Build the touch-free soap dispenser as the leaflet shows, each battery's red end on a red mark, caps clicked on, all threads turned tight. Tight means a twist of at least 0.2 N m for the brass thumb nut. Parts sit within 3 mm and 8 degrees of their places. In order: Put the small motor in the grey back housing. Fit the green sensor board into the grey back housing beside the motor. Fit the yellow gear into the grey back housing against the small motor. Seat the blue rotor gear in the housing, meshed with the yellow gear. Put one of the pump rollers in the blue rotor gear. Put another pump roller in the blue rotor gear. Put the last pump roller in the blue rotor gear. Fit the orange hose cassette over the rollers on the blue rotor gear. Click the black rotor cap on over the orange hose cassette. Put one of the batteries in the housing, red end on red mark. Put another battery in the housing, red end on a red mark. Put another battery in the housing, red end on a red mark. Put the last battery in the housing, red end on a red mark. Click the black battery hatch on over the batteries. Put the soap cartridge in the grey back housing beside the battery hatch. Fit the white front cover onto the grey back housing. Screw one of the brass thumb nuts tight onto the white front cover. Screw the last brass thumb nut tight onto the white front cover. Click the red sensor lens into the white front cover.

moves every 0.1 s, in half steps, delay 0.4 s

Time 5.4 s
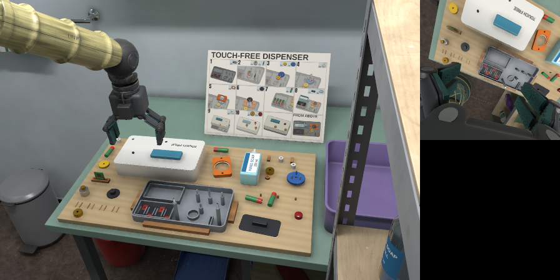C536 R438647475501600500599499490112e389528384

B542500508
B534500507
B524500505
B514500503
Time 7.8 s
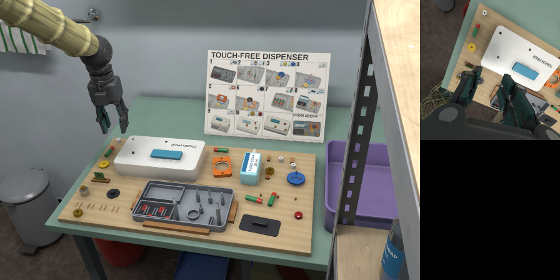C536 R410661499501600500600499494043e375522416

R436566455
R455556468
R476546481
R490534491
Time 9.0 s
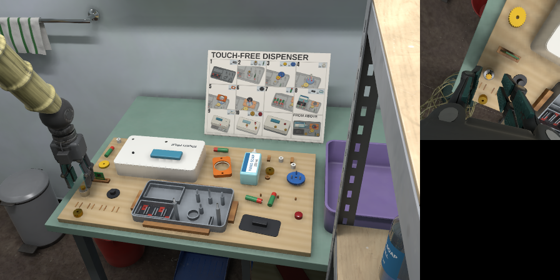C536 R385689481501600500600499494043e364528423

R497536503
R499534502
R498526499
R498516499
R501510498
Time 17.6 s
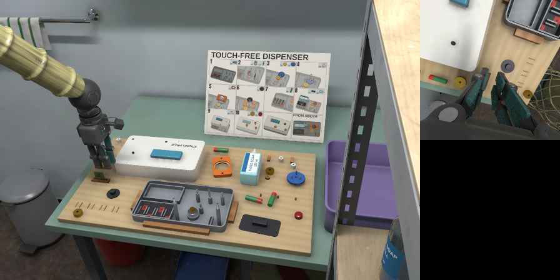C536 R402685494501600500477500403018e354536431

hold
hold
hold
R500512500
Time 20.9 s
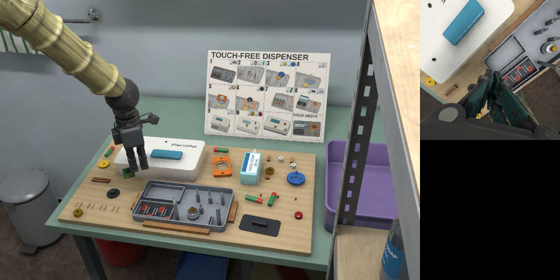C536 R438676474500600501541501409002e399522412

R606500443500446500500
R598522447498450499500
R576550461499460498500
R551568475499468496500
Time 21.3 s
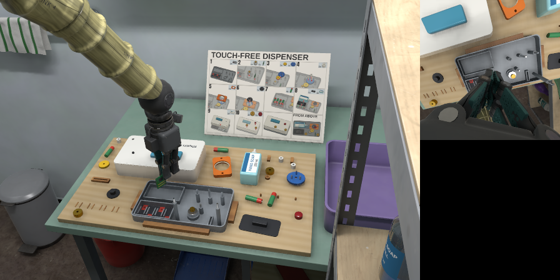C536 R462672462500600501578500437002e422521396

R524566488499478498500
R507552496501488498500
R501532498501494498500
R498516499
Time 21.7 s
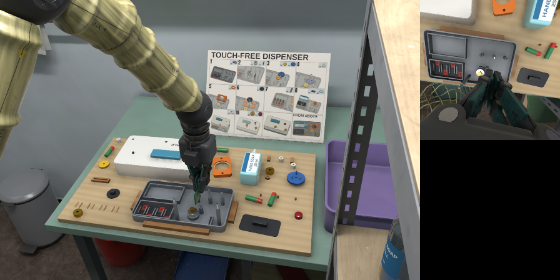C536 R481679451499600500595501468002e441528389

R498508499
R500504500
R500502500
hold
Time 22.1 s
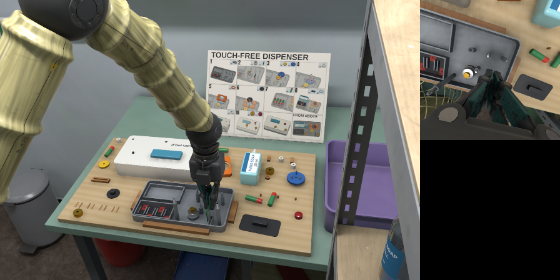C536 R483689450500600500597500476002e445533393

hold
hold
hold
hold
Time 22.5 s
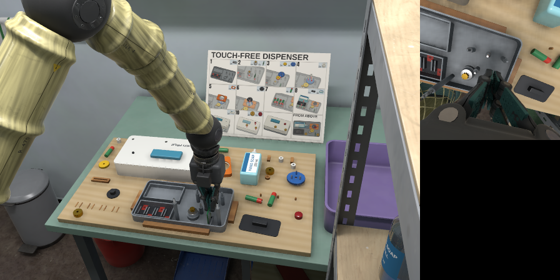C536 R483690450500600500597499476002e445533393

hold
hold
R498498501
hold
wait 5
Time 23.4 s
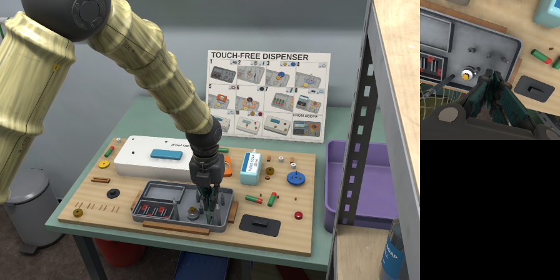C536 R483690450500600500597499476002e445533393

R500504500
R500510500
R500512500
R500510500
R500506500
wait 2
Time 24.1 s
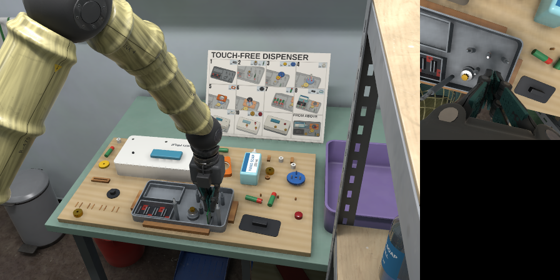C536 R483692450500600500597499476002e446534394

R499502498502500501500
R499500498
R499494498
R500486500
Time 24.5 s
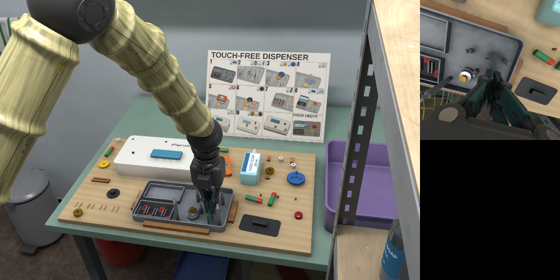C536 R483693451500600499597499476002e446535395

R499486502
hold
R498498499
hold
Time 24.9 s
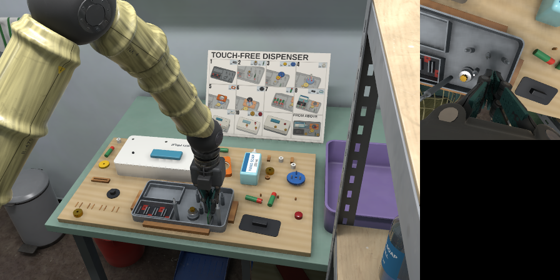C536 R483692450500600500597500476002e446534393

hold
R499502502
R499506502
R500510500500498500500
R498508499
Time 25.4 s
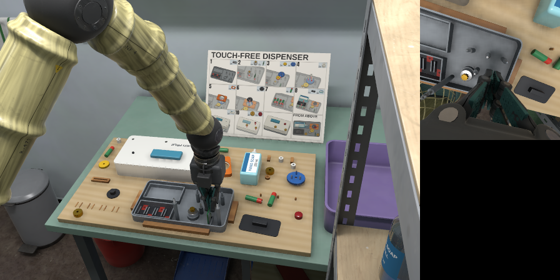C536 R483691450500600500597500476002e446533393

R498504499
hold
hold
R498506499
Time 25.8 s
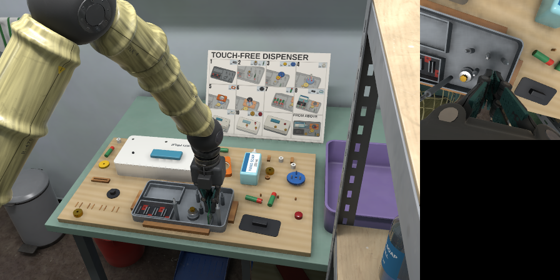C536 R484693451500600500597500477002e447535394

R498512499
R498512499
R500508500
hold
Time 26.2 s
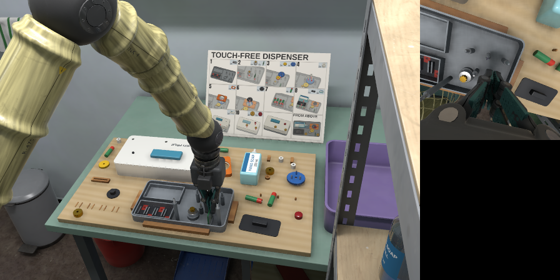C536 R483693451500600501597500477002e447535394

hold
hold
R498500499500500500510
R498500499500500500507
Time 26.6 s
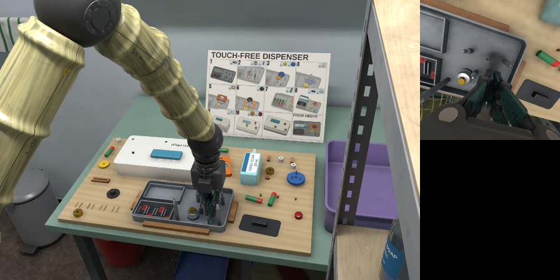C536 R483695451500600500597500477002e448536395

hold
hold
hold
hold
hold
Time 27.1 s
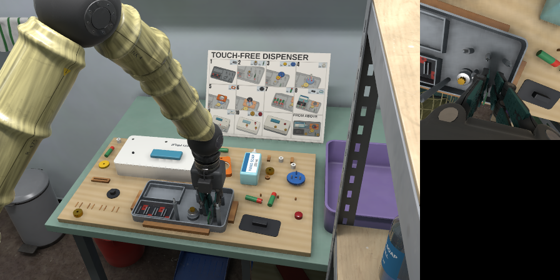C536 R483696451500600500597500477013e448536395

hold
R500480500
R498460499
R496444499
R494434500500500500513
R477426514500502500500
R456428531498504499534
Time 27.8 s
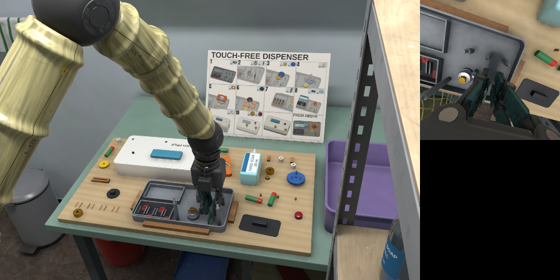C536 R484691451500600500597500477013e446534393

R425456551498504499500
R404486566500506500509
R398506573500508500500
R400512573500508500500e443504561
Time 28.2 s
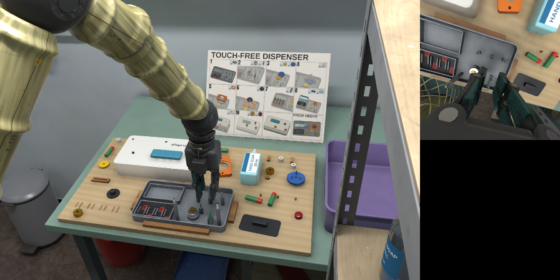C536 R479676454500600500597500475042e437525388

R398510573500508500500e444506559
R398510573501510502500e439508560
R396512572501510502500e435510558
R396512572500510500500e434514556
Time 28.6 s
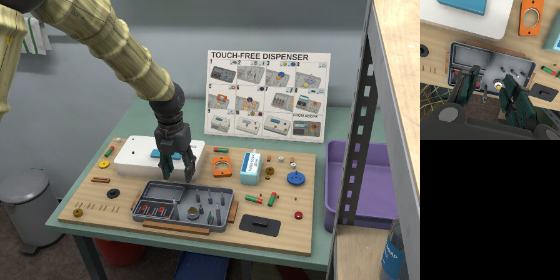C536 R457676469501600500595499470051e423524401

R398510573502510501500e433516553
R398512573502510501500
R398512573502510501500
R398512573501508502500
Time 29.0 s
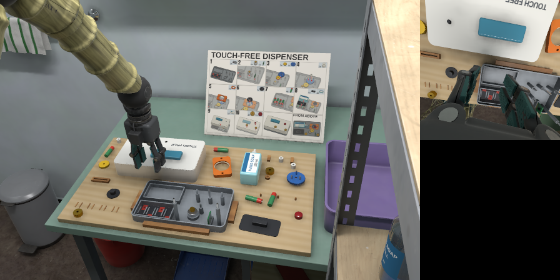C536 R434678485501600499593499463051e407526414

R400514571501508502500
R405518569502508501500
R419528558
R437538544500502500500
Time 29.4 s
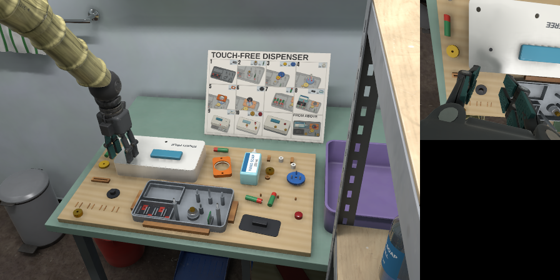C536 R411680501501600500590499457051e390531426

R468544524499502502500
R491544508501502502500
R502534499
R502524499
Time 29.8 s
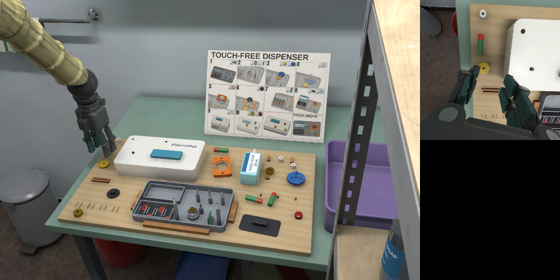C536 R393687514502600500588498453051e377539436

R500512500
hold
hold
hold
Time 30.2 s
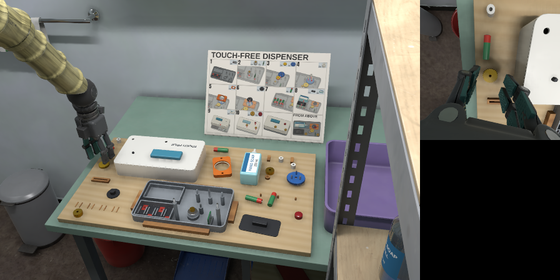C536 R392695515501600500588499452051e378543440

hold
R500516500
R502530499
R502530501
R500520500
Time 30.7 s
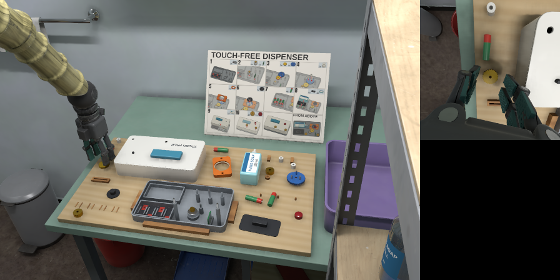C536 R392695515501600500588500452051e378544440

R498510499
hold
R500500500
R500500500502500501470
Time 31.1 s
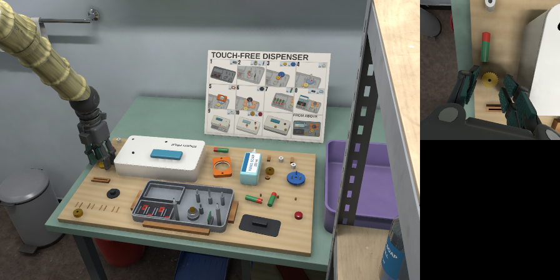C536 R393701515500600500588500452051e379547443

hold
hold
hold
hold
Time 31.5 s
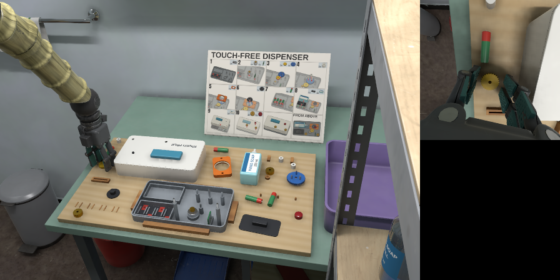C536 R393702515500600500588500452051e379547443

hold
R500482500
R501464498
R504444495500502500500
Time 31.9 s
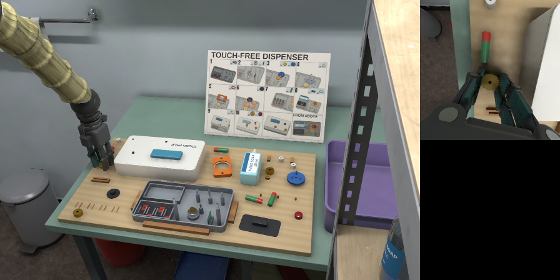C536 R393702515500600501588500452031e379547443

R512430489498504499500
R535426471498508499500
R561432453500512500500
R580456440500514500500
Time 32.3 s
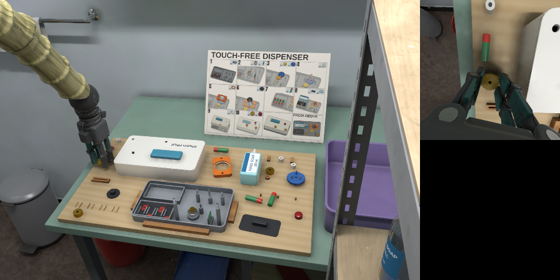C536 R393694515500600501588500452031e379543439

R590482432498516499500
R595498431498518499500
R595502431498518499500
R594502427498518499500
